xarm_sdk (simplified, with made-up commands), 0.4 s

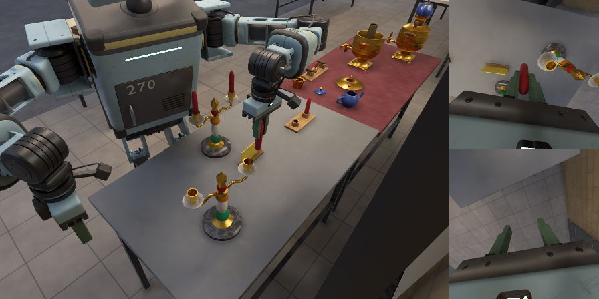R 497 -323 1042, 1 -1 -100, 99 14 1, 54. L 439 183 1052, -1 0 -100, 24 -97 -1, 18. Base. Camera 932 -219 1565, -64 37 -68, 50 87 0
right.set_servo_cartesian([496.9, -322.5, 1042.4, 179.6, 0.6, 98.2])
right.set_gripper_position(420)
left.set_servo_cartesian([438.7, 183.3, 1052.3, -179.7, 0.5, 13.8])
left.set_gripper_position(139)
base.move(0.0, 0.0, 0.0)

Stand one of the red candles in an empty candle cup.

right.set_servo_cartesian([496.8, -322.6, 1042.0, 179.7, 0.6, 98.1])
left.set_servo_cartesian([472.9, 125.5, 1077.0, -179.9, 0.1, 13.8])
left.set_gripper_position(93)
base.move(0.1, 0.0, 0.0)
